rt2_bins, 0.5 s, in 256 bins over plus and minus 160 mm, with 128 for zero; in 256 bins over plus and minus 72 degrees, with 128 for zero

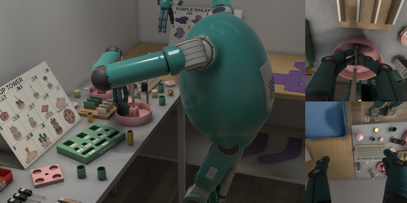R 334 -332 310, 0 -1 -100, 0 100 -1, 126, tips 0 -75 146, 12 74 147, -12 74 147. L 390 96 62, -18 6 -98, 0 -100 -6, 8, tips 0 13 144, 12 -12 146, -12 -12 146. Base. Camera -414 1702 914, 35 -84 -42, -93 -37 -4

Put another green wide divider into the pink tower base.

0 128 128 128 128 128 128 0 128 128 128 128 128 128 128 128 128 153 129 161 128 132 128 231 128 129 128 128 128 128 128 128 128 128 128 128
